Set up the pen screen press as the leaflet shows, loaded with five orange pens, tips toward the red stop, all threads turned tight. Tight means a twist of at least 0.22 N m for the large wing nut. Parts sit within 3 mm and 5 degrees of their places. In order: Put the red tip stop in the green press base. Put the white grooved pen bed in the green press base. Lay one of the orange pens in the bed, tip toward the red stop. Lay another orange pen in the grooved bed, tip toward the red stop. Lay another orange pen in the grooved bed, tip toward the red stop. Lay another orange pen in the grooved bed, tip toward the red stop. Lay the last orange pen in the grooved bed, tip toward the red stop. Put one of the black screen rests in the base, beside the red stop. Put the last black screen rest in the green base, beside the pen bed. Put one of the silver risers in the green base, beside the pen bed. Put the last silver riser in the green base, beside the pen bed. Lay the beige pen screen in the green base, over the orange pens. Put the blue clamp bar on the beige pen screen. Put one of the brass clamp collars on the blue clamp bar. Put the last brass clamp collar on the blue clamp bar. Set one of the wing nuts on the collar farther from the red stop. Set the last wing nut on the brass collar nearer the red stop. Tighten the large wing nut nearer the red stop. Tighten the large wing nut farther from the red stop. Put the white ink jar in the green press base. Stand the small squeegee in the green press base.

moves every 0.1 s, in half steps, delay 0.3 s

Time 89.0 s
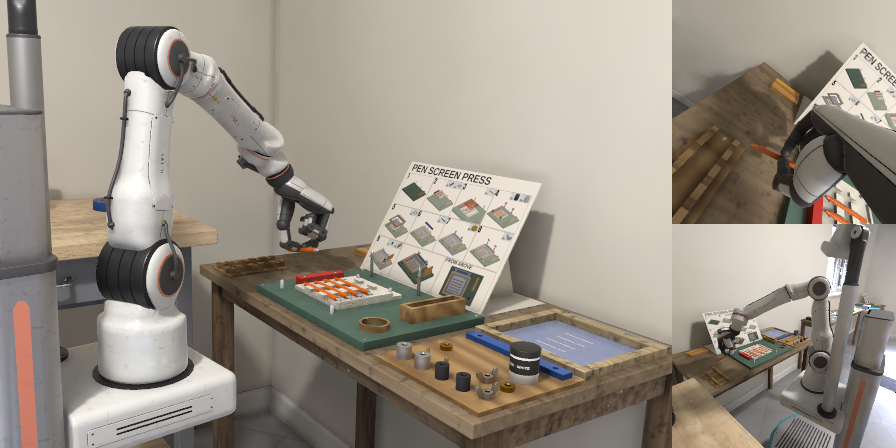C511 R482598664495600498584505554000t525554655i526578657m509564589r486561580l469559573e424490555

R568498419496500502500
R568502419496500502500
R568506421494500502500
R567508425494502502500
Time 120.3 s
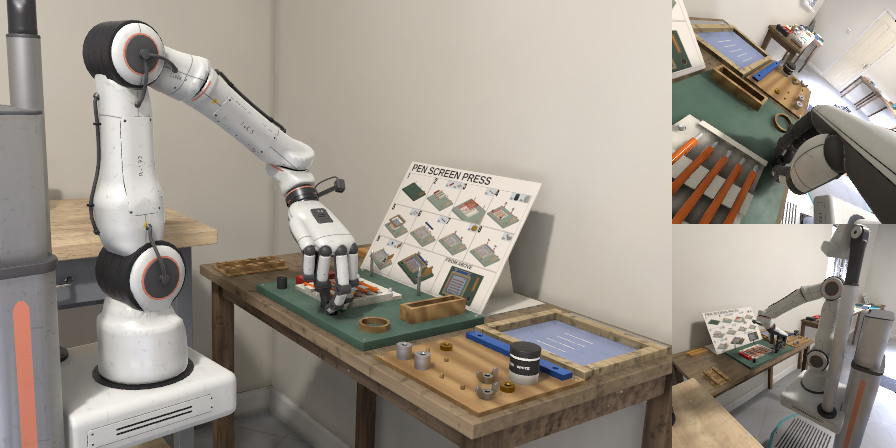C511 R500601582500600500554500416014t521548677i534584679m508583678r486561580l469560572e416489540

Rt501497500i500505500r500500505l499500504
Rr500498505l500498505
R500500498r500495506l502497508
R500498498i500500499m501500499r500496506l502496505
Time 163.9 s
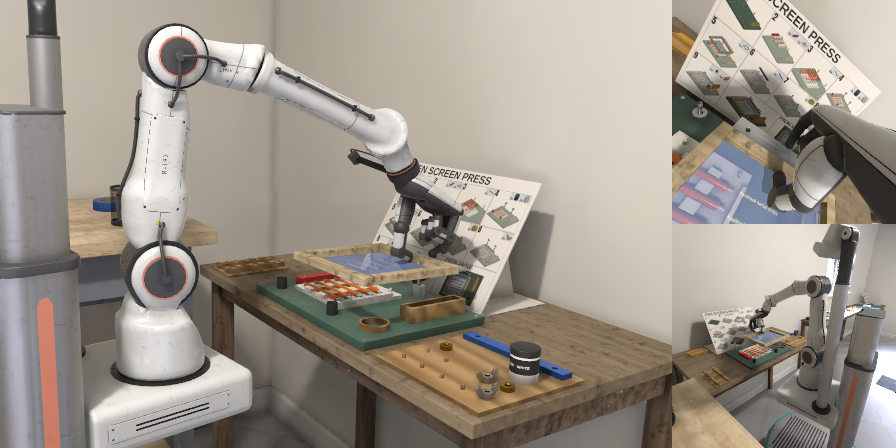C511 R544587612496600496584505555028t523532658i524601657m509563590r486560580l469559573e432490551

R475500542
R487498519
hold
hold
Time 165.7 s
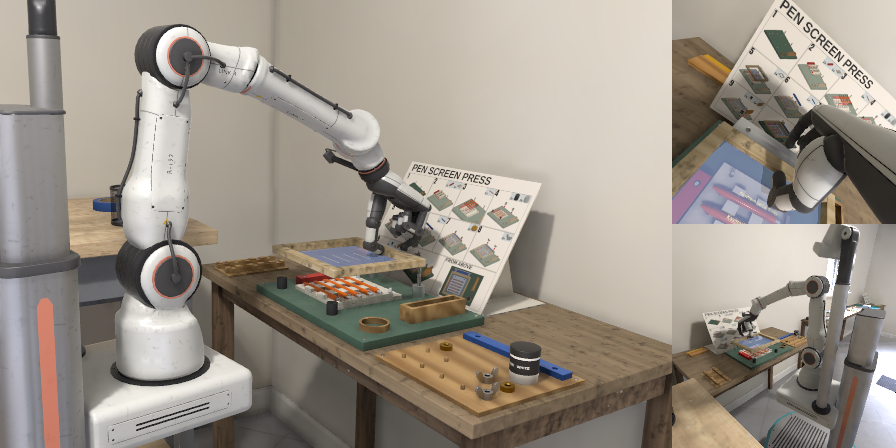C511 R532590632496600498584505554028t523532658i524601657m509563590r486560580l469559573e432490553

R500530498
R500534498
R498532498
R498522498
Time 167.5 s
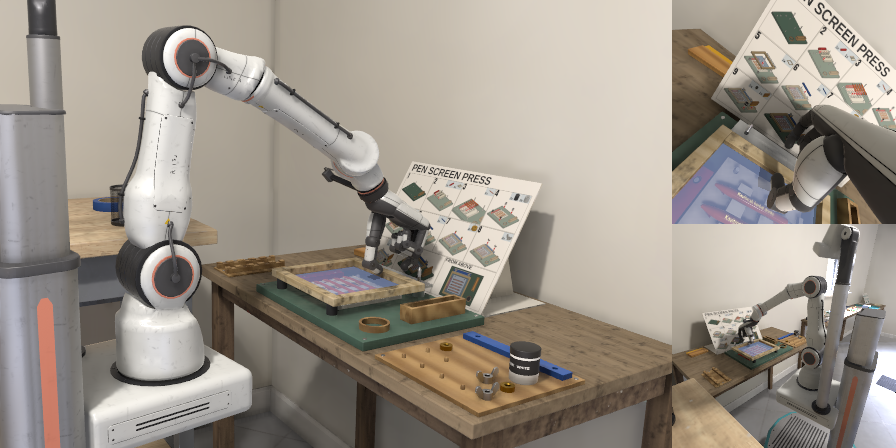C511 R533599632497600499584503554033t523529662i523603661m509563590r486560580l469559573e434490554

R544496416500500502500t502508493i501493494l501498509
R545500404t500502499i500499500m500500506
R543502405t500507499i500494500m500500498r500500499l501501498
R541504405t500500498i500499499m499500500r500500501l501500500
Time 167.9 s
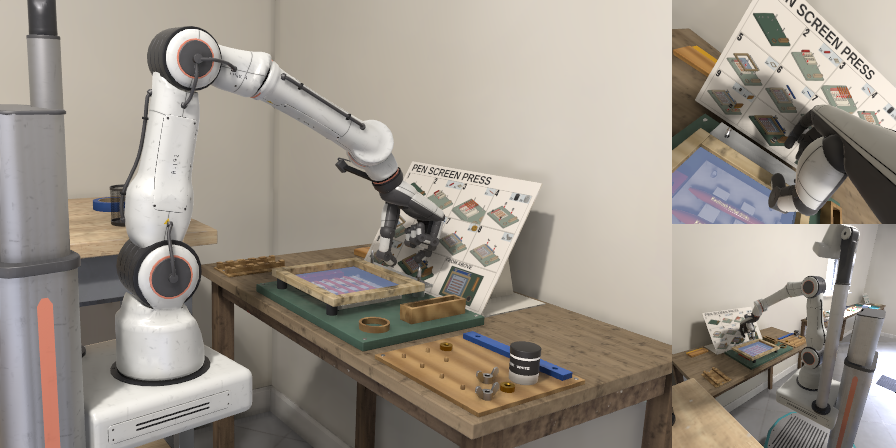C511 R539594628497600498584504554032t522529662i522604662m509562596r486558586l469556578e436490554

R541506401498502498500i501499497m500500501
R543506399t501499498i501499498
R541506401t501503499i501497499
R541508403498500500500t501506498i501494498m500500499r500500499l500500499
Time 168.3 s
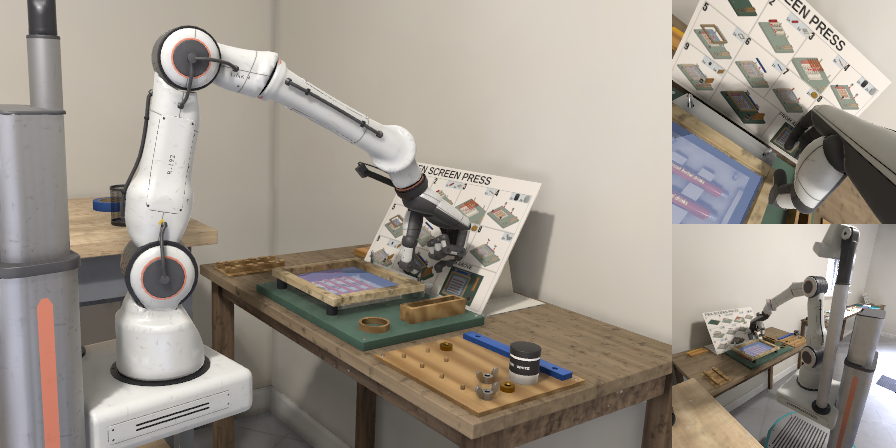C511 R550594606496600499584504555022t523536657i523597658m509562603r486557592l470556583e438490552

R541508403t501512497i501489496m500500495r500500496l500500497
R541508403t500501500i500499500m499500500r500501500l500501500
R541508403t500503499i500496499m500500499r500501498l500501499
R539510403t499495502i499505502m500500503r500500502l500500502
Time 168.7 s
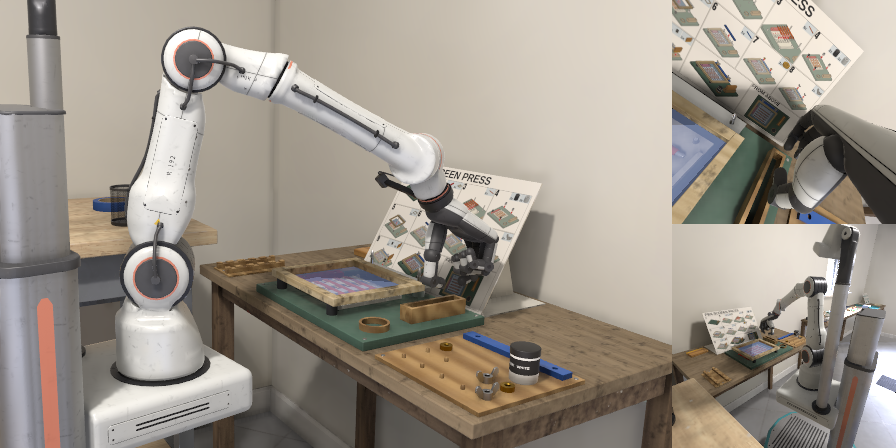C511 R559595584496600499584504554019t524538654i525595656m509562605r486557594l470555584e442491550

R539514405m500500502
R539514403i499504502
R537518407r500500501
R534520415
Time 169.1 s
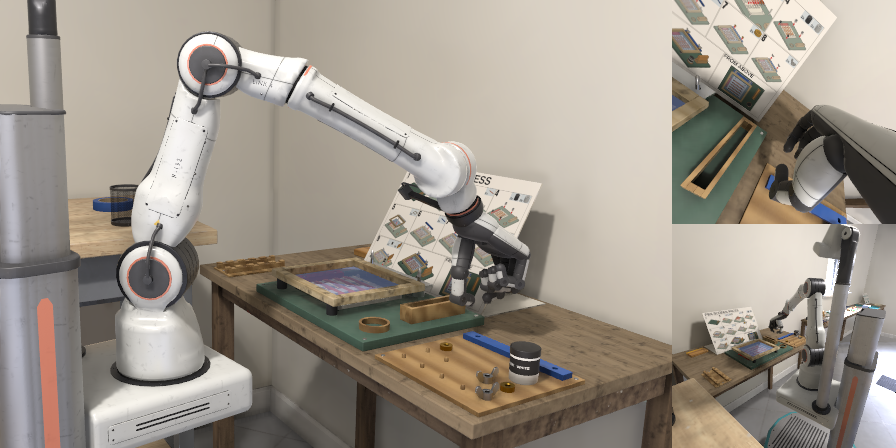C511 R568598563496600499584504554012t524542653i525590655m509562603r486558592l470556583e451493546

R522524440
R512520467
R503512486
hold
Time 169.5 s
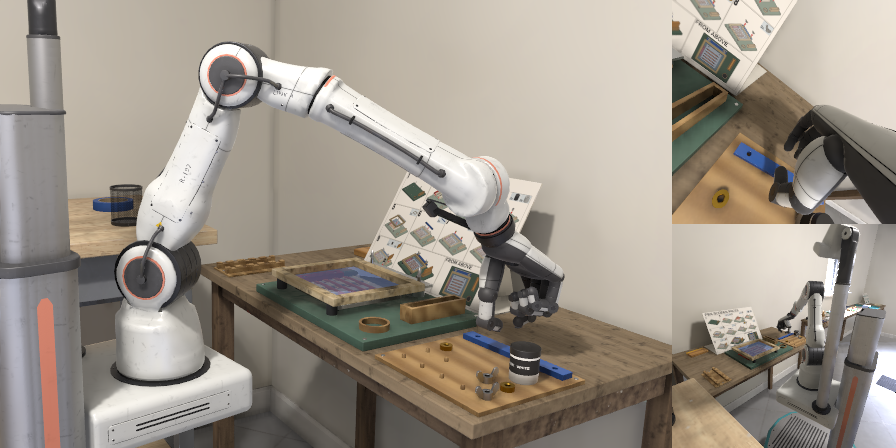C511 R577602543496600499584504554018t524539655i524594657m509562605r486557594l469555584e461497540

R498498502498500500500
R498498502498500500500
hold
hold
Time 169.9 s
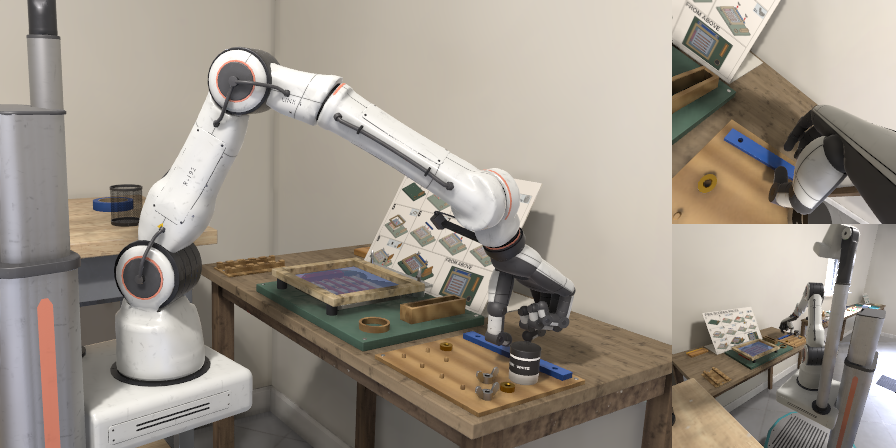C511 R579605538496600499584504554018t524539655i524594657m509562605r486557594l469555584e464498538

R496506500500496500500
R494514500498494500500
R496524500
R498528500500498498500
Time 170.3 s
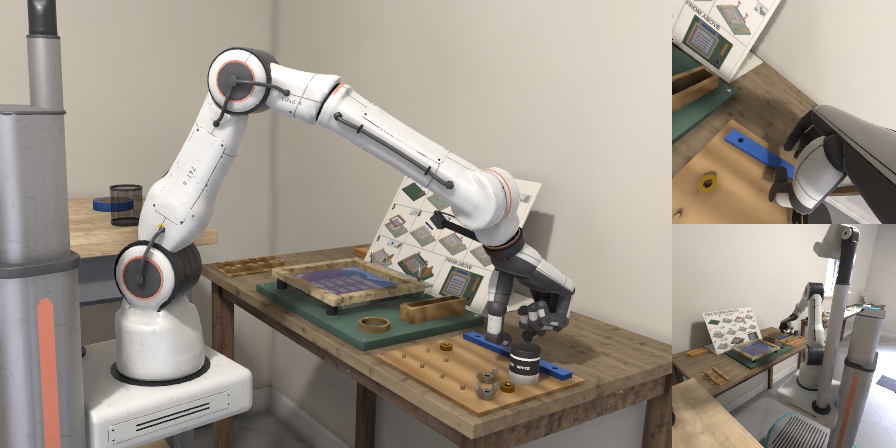C511 R579605538496600498584505554018t524539655i524594657m509562605r486557594l470555584e464498539

R498520500
R498510500500500500500
hold
hold
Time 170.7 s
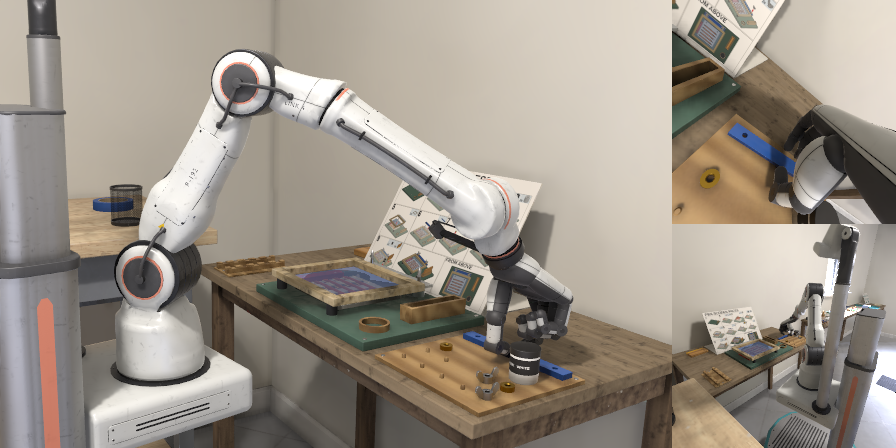C511 R578610538496600497582505557018t524539655i524594657m509562605r486557594l470555584e466499538

Rt501504500i500498501
Rt501506500i501496501
Ri500496501
Ri500496501
R496502500t500497500i500496501
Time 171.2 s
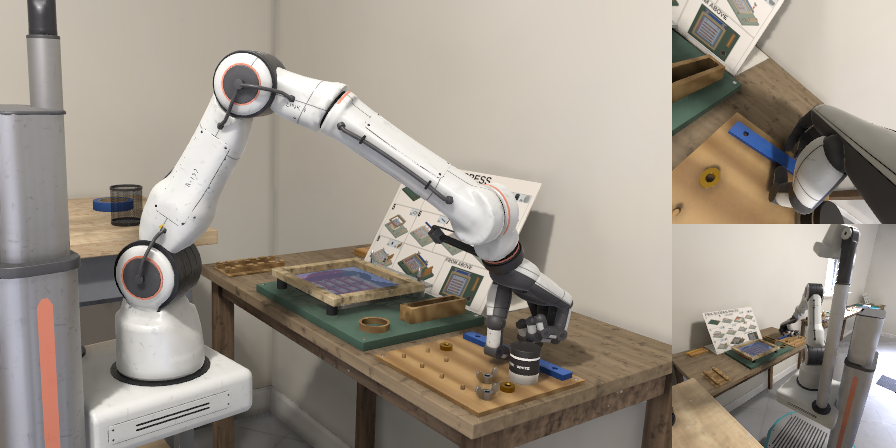C511 R578611538497600497582504557017t524539655i524593656m509562605r486557594l470555585e466500538

Ri501496501
Ri501495500
Rt500501500i499500500
Rt500505499i500498499m500500499r500500499l501500499
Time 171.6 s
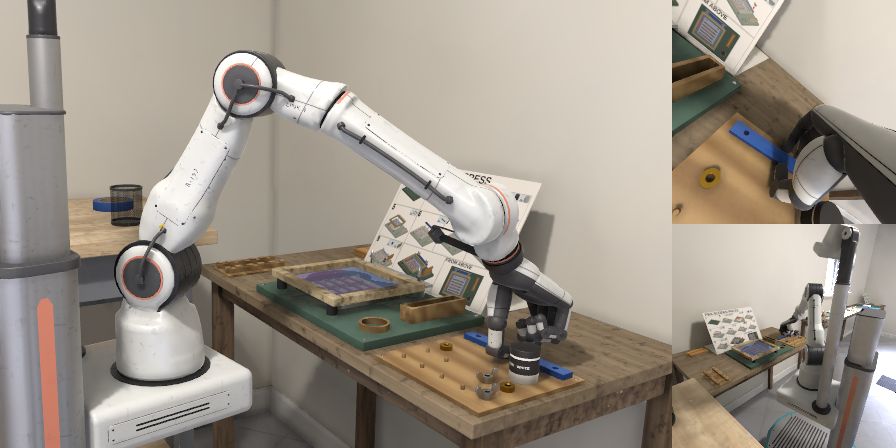C511 R578611538497600497582504557010t525544655i525589656m509562605r486557594l470555585e466500538

Rt501511497i501493497m500500496r500500496l501501496
Rt501515495i502488495m500500495
Rm500500495r500500496l501501496
Rm500500495r500500496l501501497
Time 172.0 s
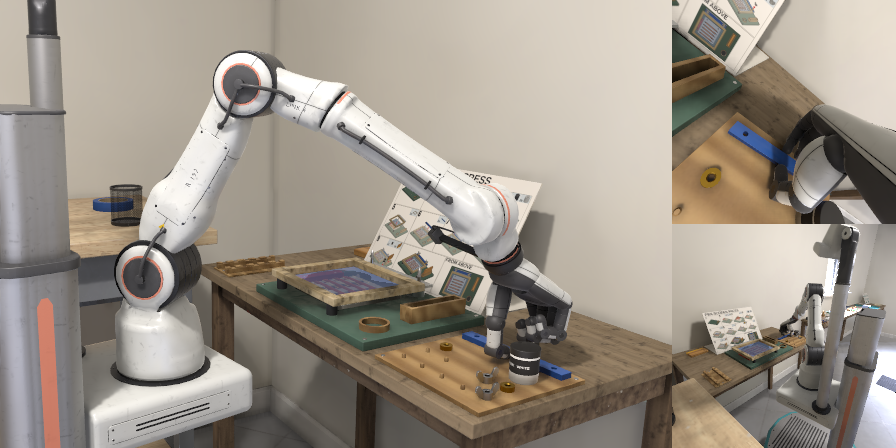C511 R578611538496600497582505557010t524542655i525586656m509562605r486557594l470555584e466500538

Ri502488495m500500496r500500496l501501497
Rm500500496r500501496l500501497
Rm500500496r500501496l500500497
Rm500500496r500501496l500501497
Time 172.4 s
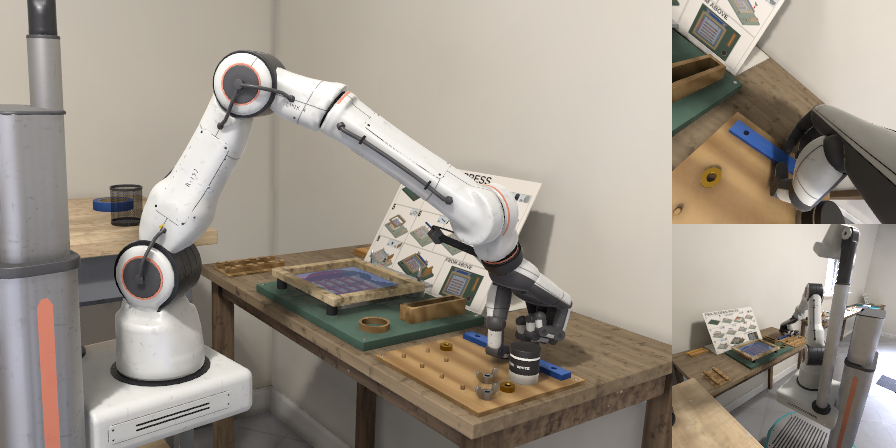C511 R578611538496600497582505557007t525545654i525585655m509562600r486557589l470557580e466500538

Rm500500496r499501496l500501497
R498494500m500501496l500501497
R498488500r499502498l500501498
R498476502
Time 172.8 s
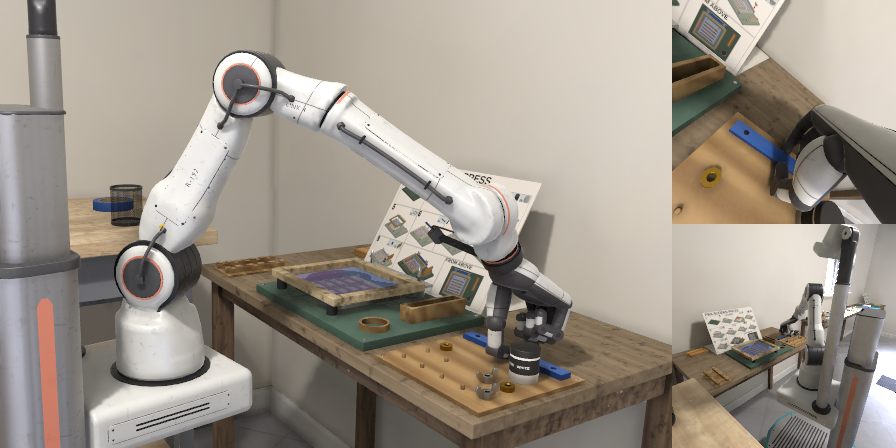C511 R578611538496600497582505557007t525545654i525585656m509562594r486558584l470557576e466500538

R497464508m500501499r500502498
R484450531
R472442556
R463446575
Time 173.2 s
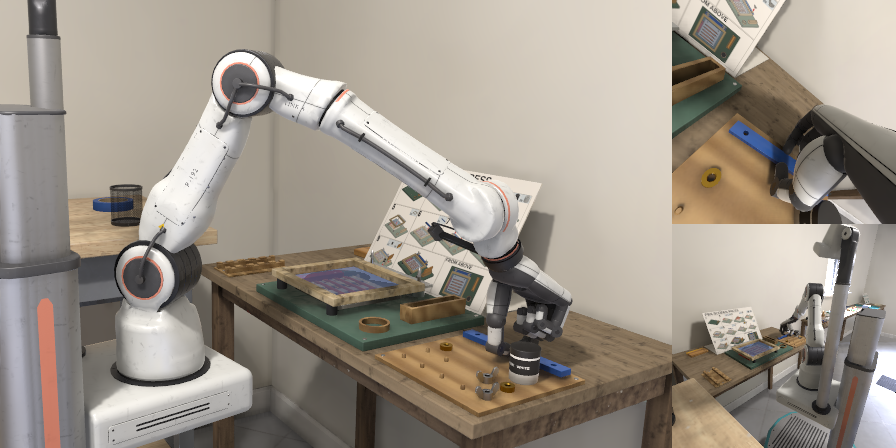C511 R578609538496600497582505557007t525546655i525585656m509563590r486560580l469559573e465499538

R458458587
R457468593
R455472598
R455476598
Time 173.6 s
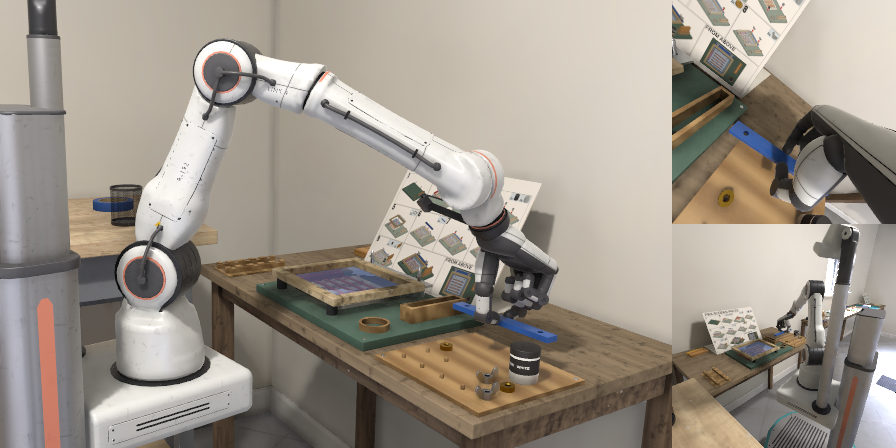C511 R573598549497600497582505556007t525546655i525585656m509564589r486560579l469559572e456495543

R453480598
R453482596
R455484596500502500500
R455486598
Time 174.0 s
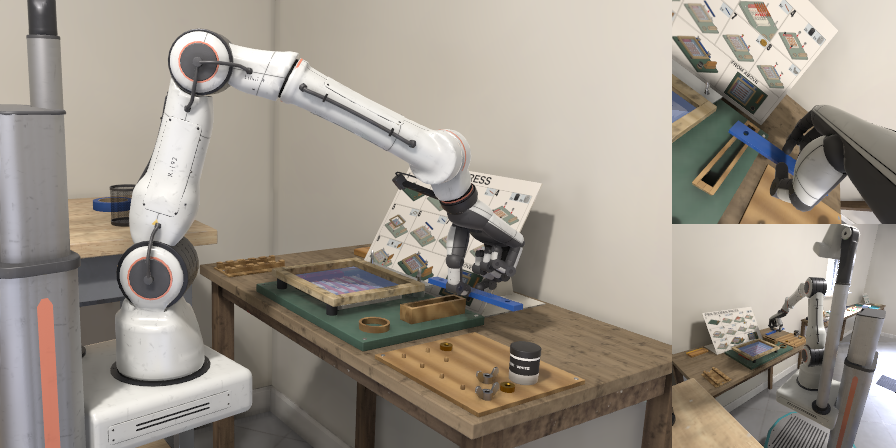C511 R564592570496600496582505556007t525546655i525585656m509564589r486560579l469559572e445491548

R453488600502500502500
R455488596
R453490598
R455490596502500500500
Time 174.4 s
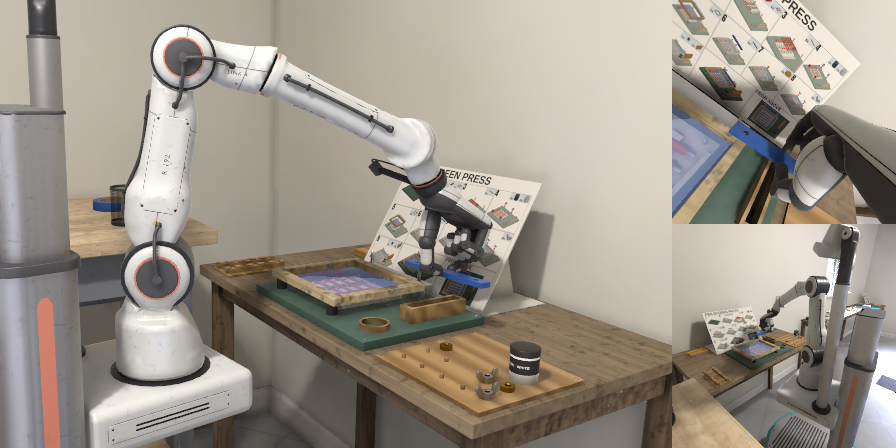C511 R554589591496600495583506555007t525546655i525585656m509564589r486560579l469559572e436490550

R455490596
R457492591
R458494587
R471496564
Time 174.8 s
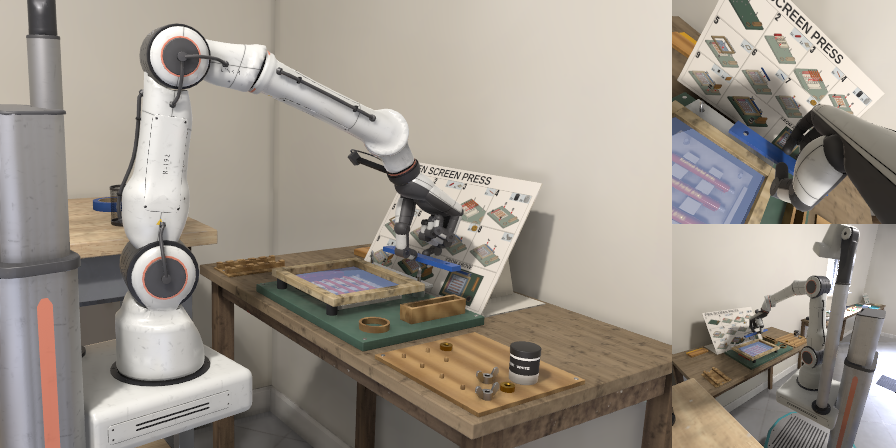C511 R545588610496600496583506556007t525546655i525585656m509564589r486560579l469559572e433490551

R481496542
R489496519
R496498504
hold
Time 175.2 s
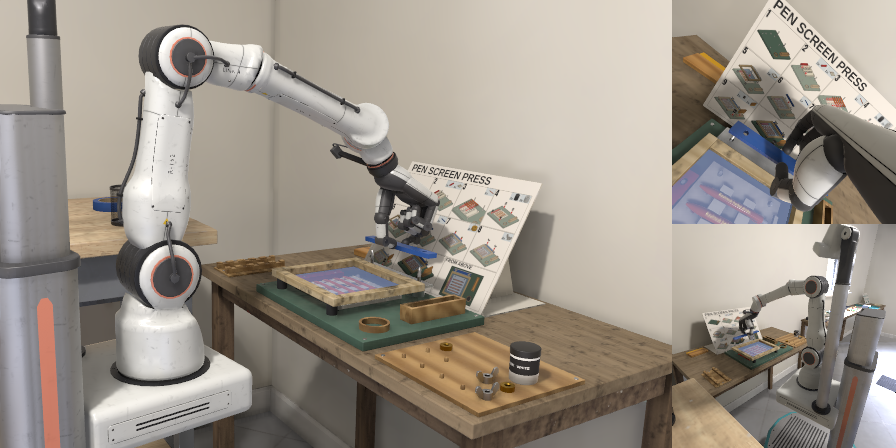C511 R536586629496600495583506555007t525546655i525585656m509564589r486560579l469559572e434490553

hold
R500510498502502502500
R500522496504502502500
R500528496504500502500
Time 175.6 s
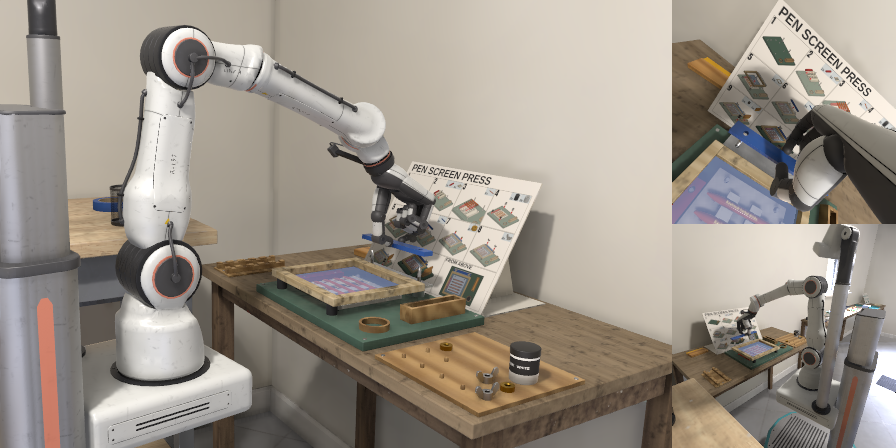C511 R535586633496600496583506556007t525546655i525585656m509564589r486560579l469559572e434490554

R500524496506500502500
R500520498
R500516498
R498524498
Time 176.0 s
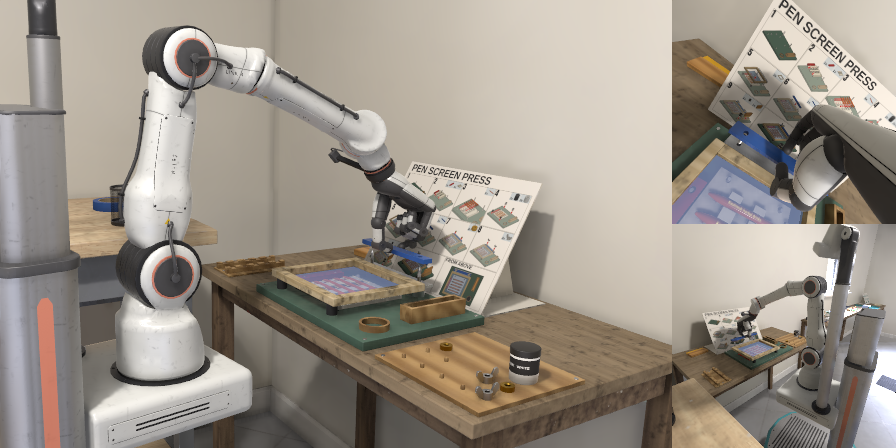C511 R535590633495600498583506555007t525546655i525585656m509564589r486560579l469559572e435490554

R498532498
R498524500
R500510500
R500500498
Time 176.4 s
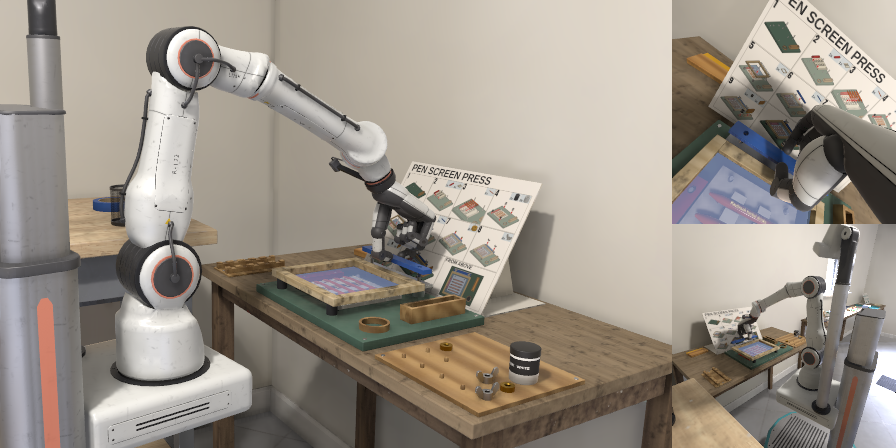C511 R535596633494600500583505555007t525546655i525585656m509564589r486560579l469559572e436490555

hold
hold
R500500498t501509496i502490495
Rt500503499i500497499
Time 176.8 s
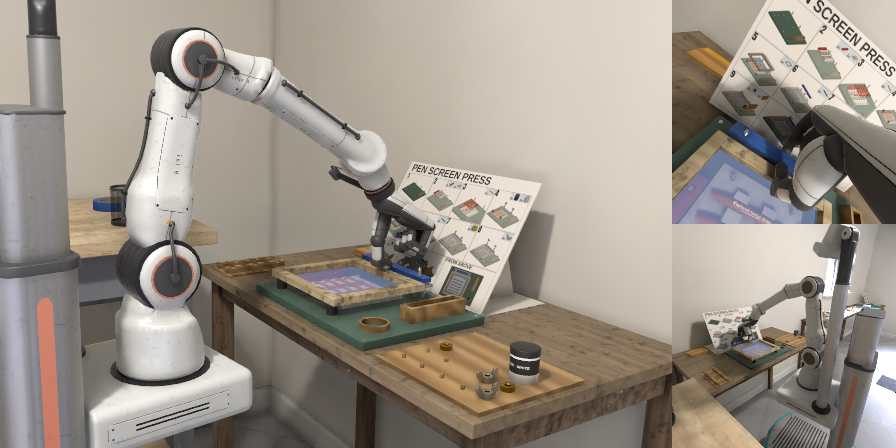C511 R535599633494600500583505555007t525546655i525585656m509564589r486560579l469559572e437490556

Rt500499500i500501500
Rt500498500
Rt500497500i500502500
Rt500496500i500503500
Rt500494501i499506500m500499503r500499502l500499502
Rm500499508r500496504l500499504
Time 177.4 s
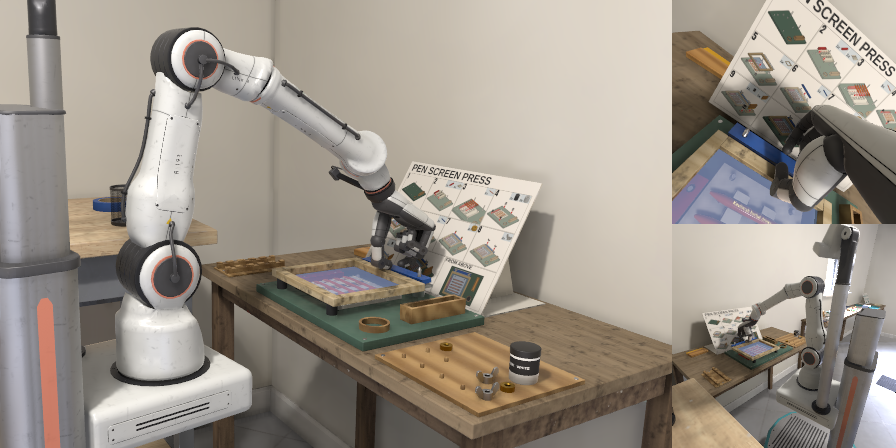C511 R535599633494600500583505555008t525545654i525586656m509564589r486560579l469559572e438490556

Rt499496501m500497510r500498509l500498504
Rt500497501m500499510r500499506l501498508
R498496500t499497501m500500508r500500504l501498506
R498482500r500500503l500500504
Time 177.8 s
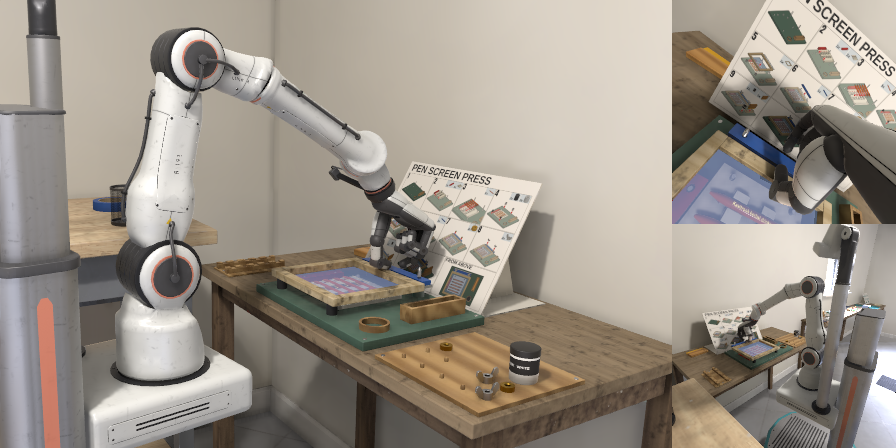C511 R535599633494600500583505555014t525541654i525590656m509563591r486560581l469559573e438490556

R500464496500500500500m500500503r500500503l500500502
R509438483500502500500t500502499m500500502r500500503l501500502
R520424466t500505499i500498500r500500504l501499503
R532428441500504500500t501505499i501497499m500501500l501499501
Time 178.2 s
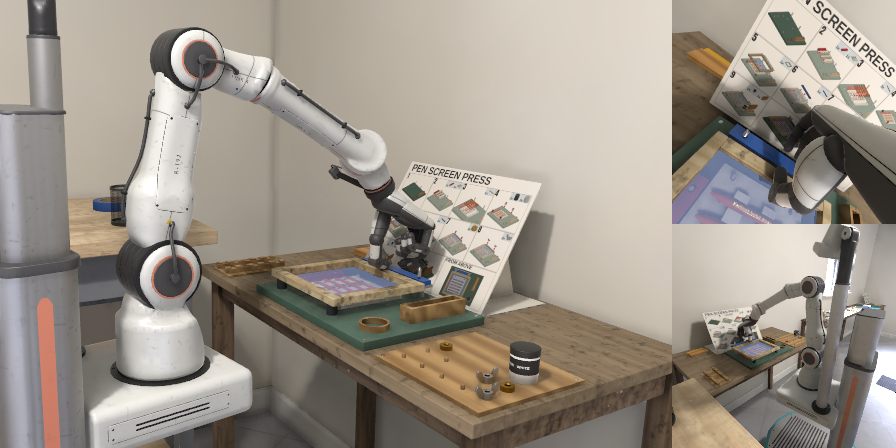C511 R535598633494600500583505555018t524538655i524592656m509561603r486557588l469556581e437490556

R542444421500508500500t500502500i500498500m500501501l500499501
R547460408500510500500t500502499i500497499m500501500
R547470402498510498500t501506498i501494498m500500496r500500496l500501497
R545476398498510498500t500499500i500499500m499500500r500500501l501500500
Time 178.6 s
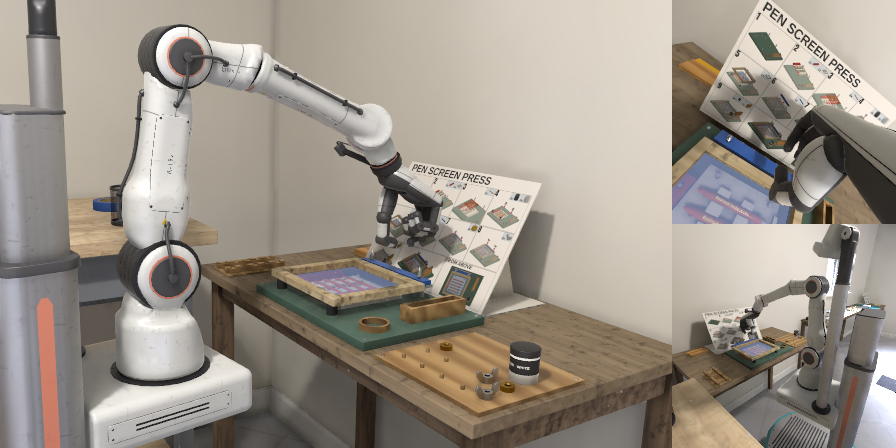C511 R538584626494600500584504553014t524541654i525591656m509561605r486557593l470556584e433490552

R545480398498510498500t500499501i500502501m500500501r500500501
R544486396498510498500m500500503
R540490395498510498500
R538494397498510498500
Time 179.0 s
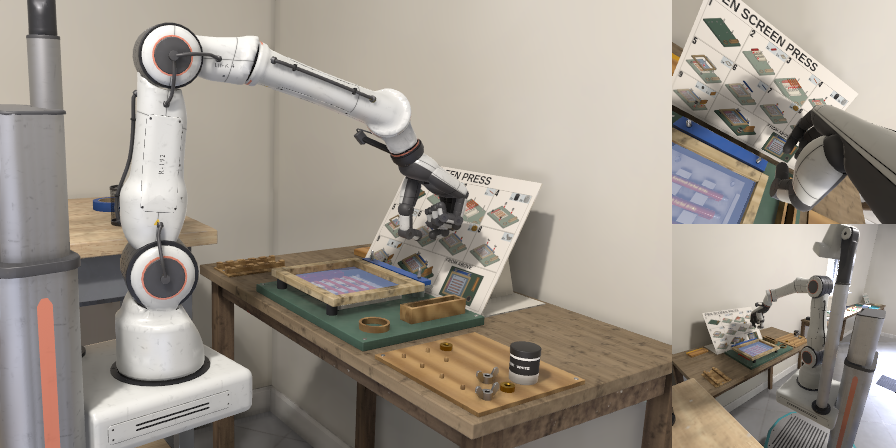C511 R548577606495600501588504547008t525545653i525587655m509562602r486557591l470556583e430489549

R536496397498510498500
R534500395498512498500
R532502395498512498500
R530504391498512498500
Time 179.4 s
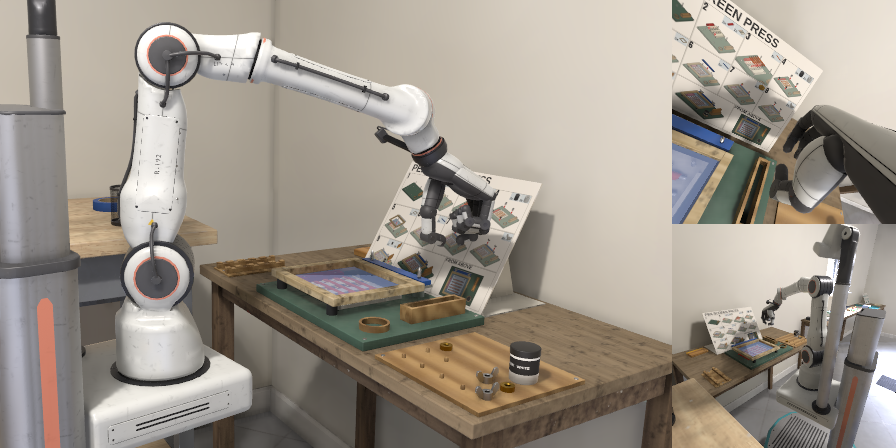C511 R558574584496600502591503540012t524543654i525590656m509562605r486557594l470555584e432490549

R528506392498512498500
R524510396498512498500
R522514392498514498500
R516518393498514496500
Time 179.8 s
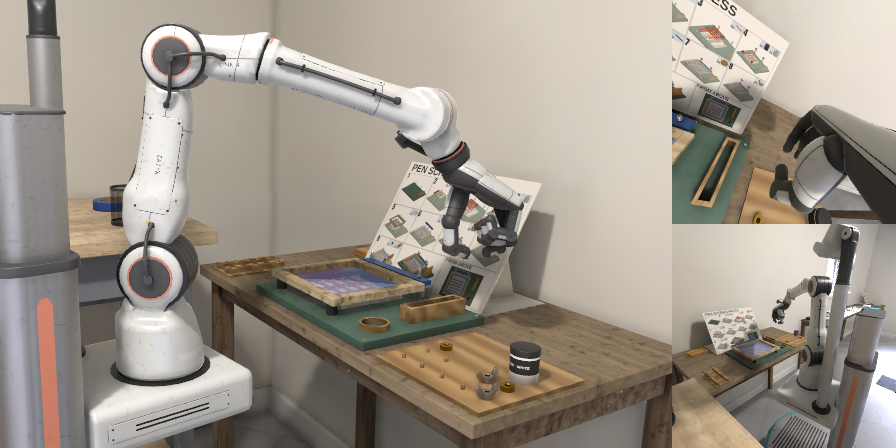C511 R565575560497600502595502532012t524543654i525590656m509562605r486557594l470555584e436490547

R512524393498514496500
R508530393498514496500
R502536398498516498500
R495548404498516498500
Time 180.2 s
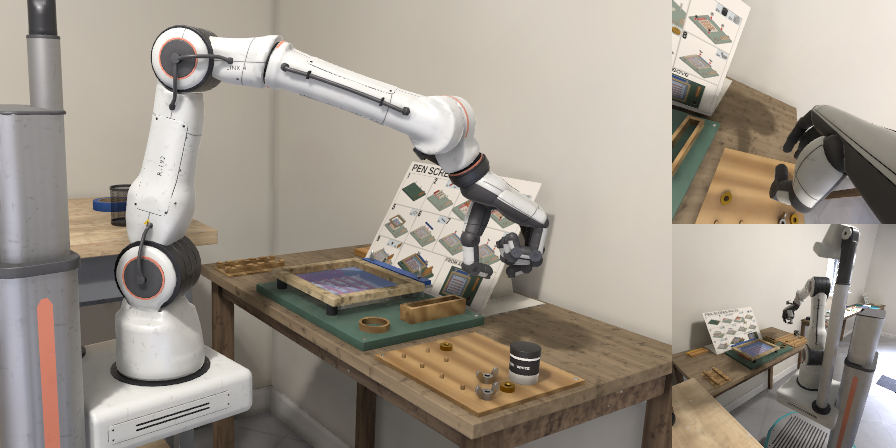C511 R570578537499600502597500523012t524543654i525590656m509562605r486557594l470555584e441491544

R487562413498516498500
R481576433498514498500
R479584455498510498500
R484570477496506498500
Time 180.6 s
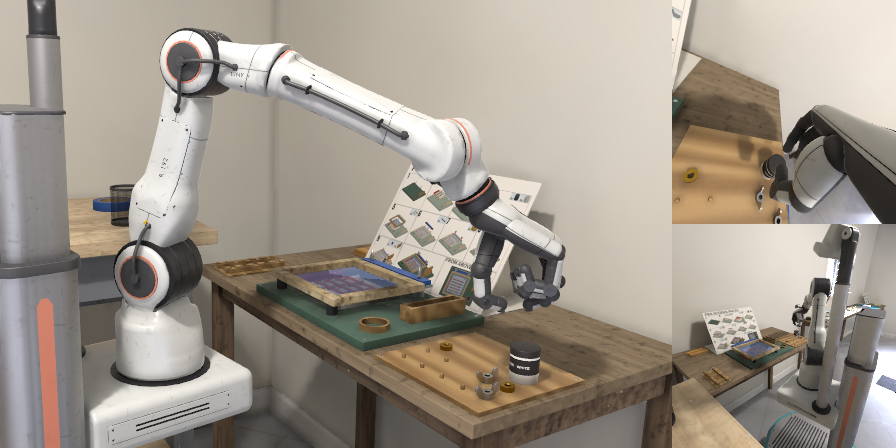C511 R571586515501600502599499512012t524543654i525590656m509562605r486557594l470555584e446492540

R491546493
R496522500
R498508502
hold
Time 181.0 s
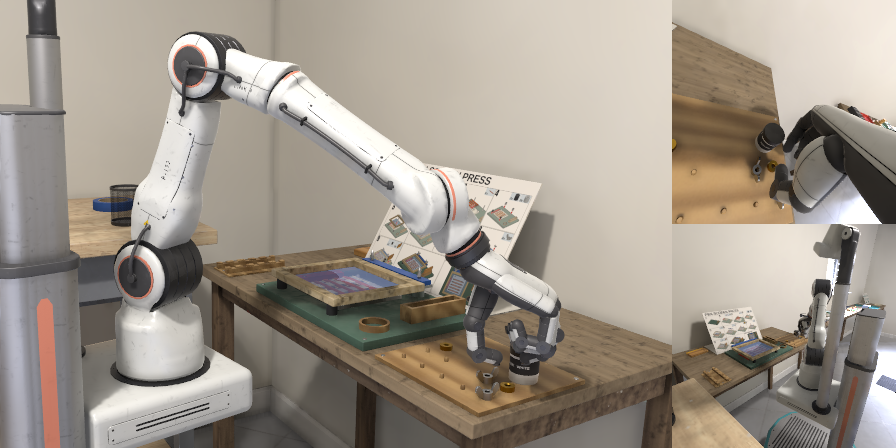C511 R567602504502600502600498505012t524543654i525590656m509562605r486557594l470555584e450493536

hold
hold
hold
R498498504
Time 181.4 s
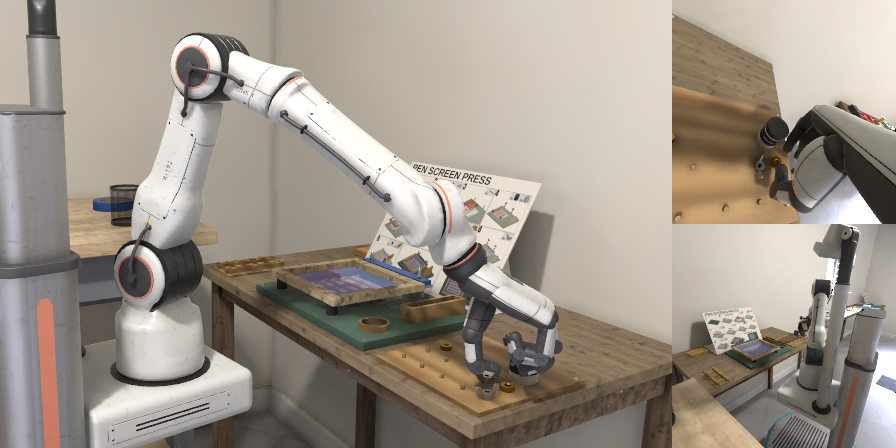C511 R567605503502600501600498504012t524543654i525590656m509562605r486557594l470555584e451494535

hold
R500498504
R500498502
hold
R498500500
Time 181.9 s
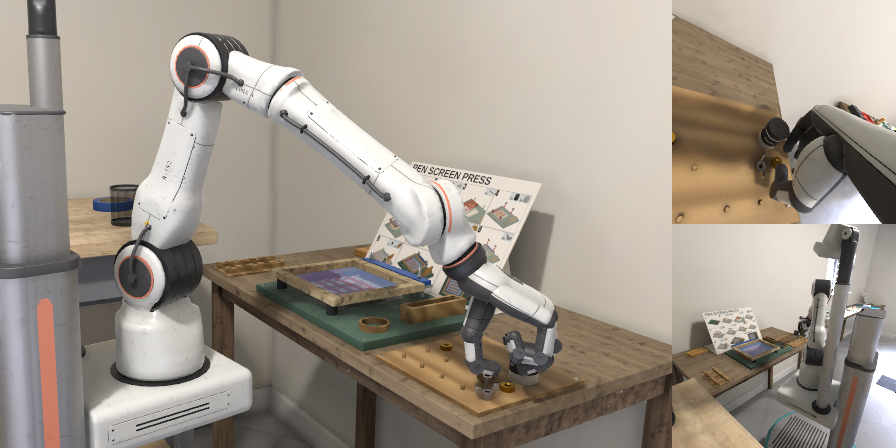C511 R567605504502600501600498504012t524543654i525590656m509562605r486557594l470555584e450494536

R498506500500500498500
R498514500
R500516500
R500512500
R498506500
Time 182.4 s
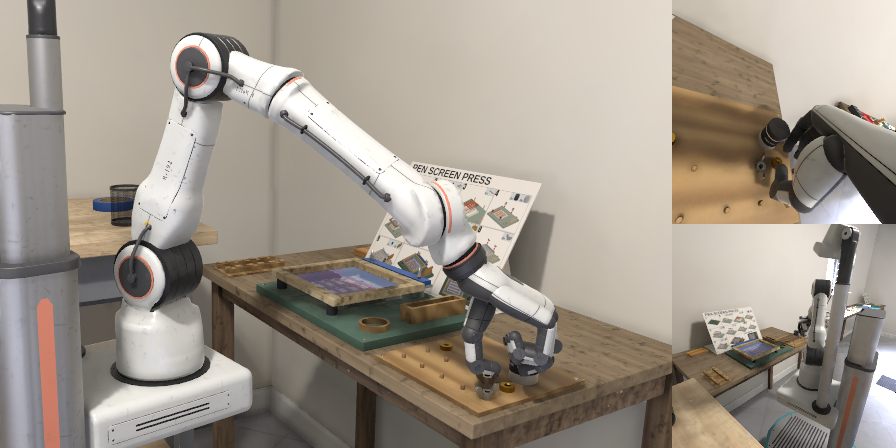C511 R567606504502600501600498504012t524543654i525590656m509562605r486557594l470555584e451494536

R498504500
hold
hold
Rt500505500i500497500
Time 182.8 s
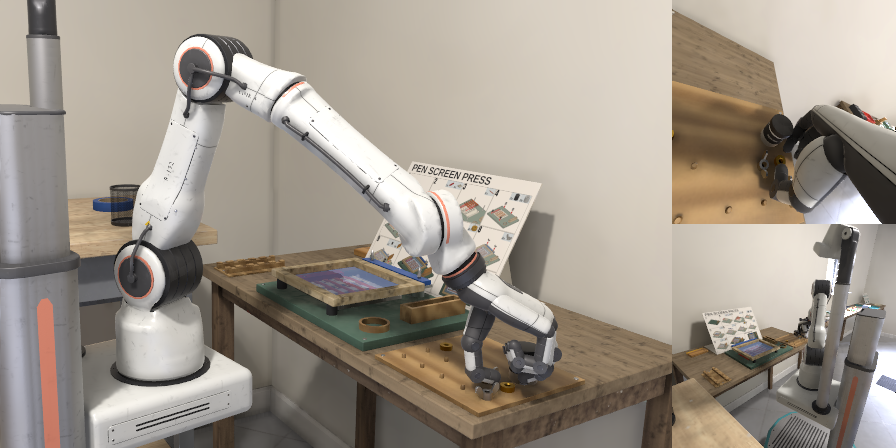C511 R567609504503600501600497504012t524543654i525590656m509562605r486557594l470555584e452494535

Rt500507500i500495500
hold
Ri500495500
Ri501495500
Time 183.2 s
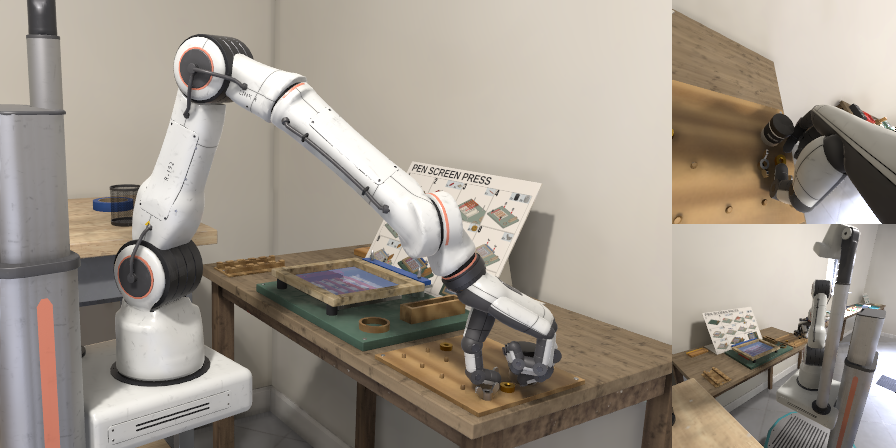C511 R567609504503600501600497504009t524545655i525589657m509562605r486557594l470555584e452494535

Rt500501500i501495500
Rt500502500i501495500
Rt500503500i500495500
Rt500504500i500495500
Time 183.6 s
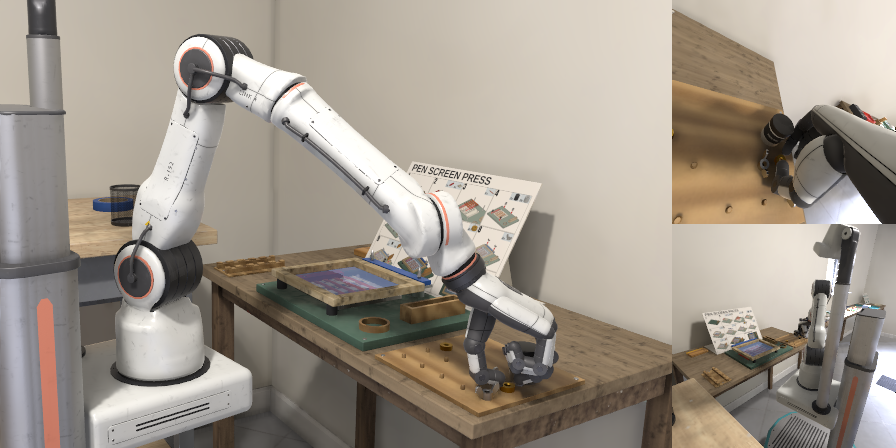C511 R567609504503600501600497504001t524550655i526583657m509562605r486557594l470555584e452494535

Rt500504500i500495500
Rt500504500i501495500
Rt500504500
Rt500504500i500498500
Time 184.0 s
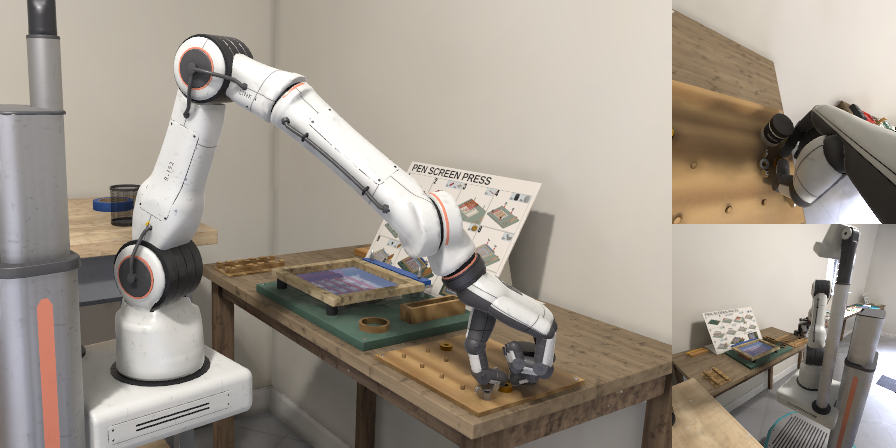C511 R567609504503600501600497504000t524553655i526578657m509562605r486557594l470555584e452494535

Rt500500499i500499499
Rt500502498i500497498m500500498r500500498l500501498
Rm500500496r500500496l500501497
Rm500500495r500500496l501500496
R498496502r500500497l501500497
R498486502t500498500i500502500m500500499r500500499l500500499
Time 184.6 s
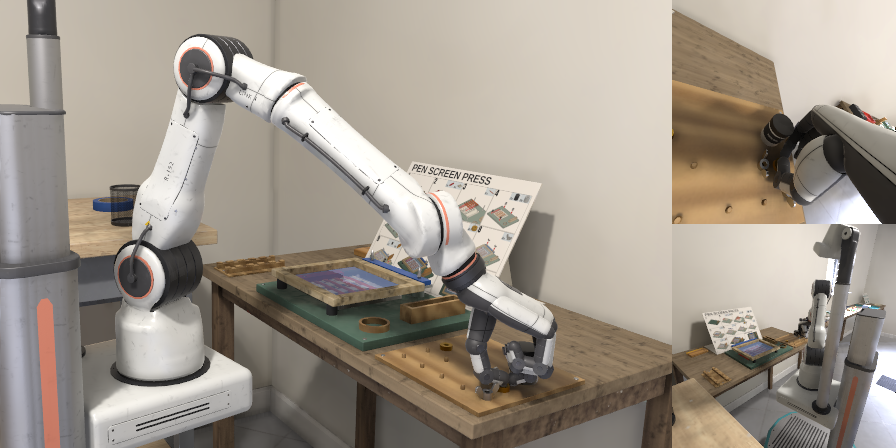C511 R567609504503600501600497504000t524556654i527574657m509562605r486557593l470555584e452494535

R498474500t500492500i499511500m500500503r500500503l500500502
R500462500t500487501i498516500
R500456500i498514500m500500503l500500503
R498460502m499500503r500500502l500500503
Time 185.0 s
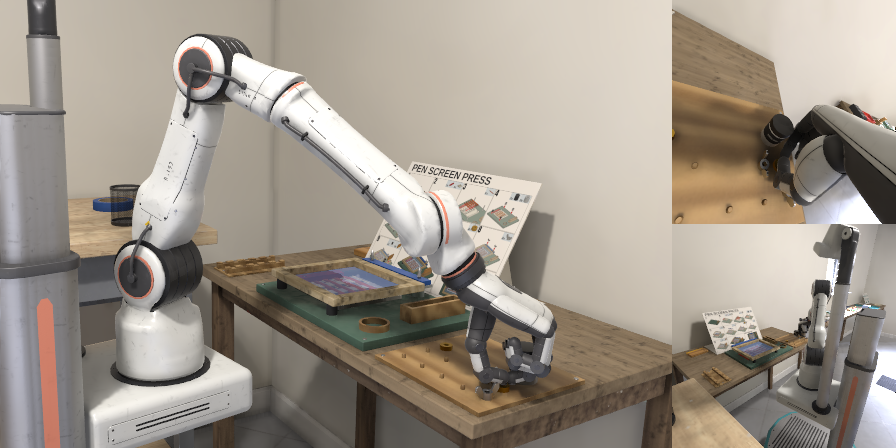C511 R567608504503600501600497504000t524556654i527574656m509562600r486557589l470556580e451494535

R498468500t500498500l500500502
R498484500
R500494500
hold
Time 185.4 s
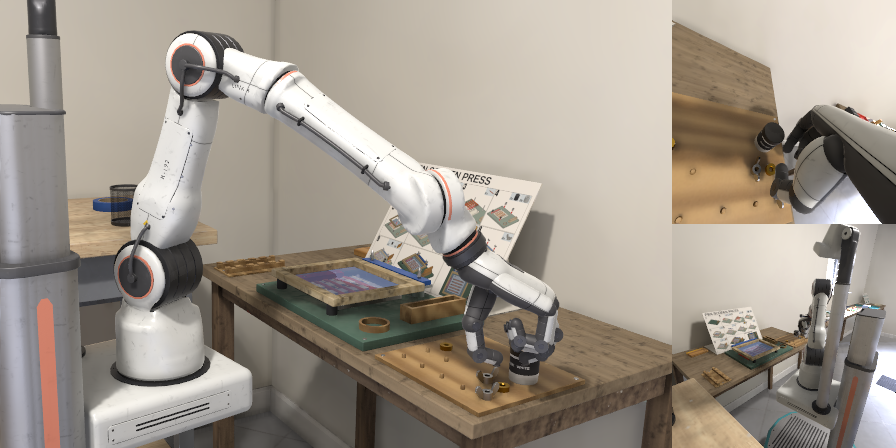C511 R567600504503600501600497504011t524544655i525590656m509562604r486557593l470556584e448493537

hold
R498490502
R496484500
R492506501
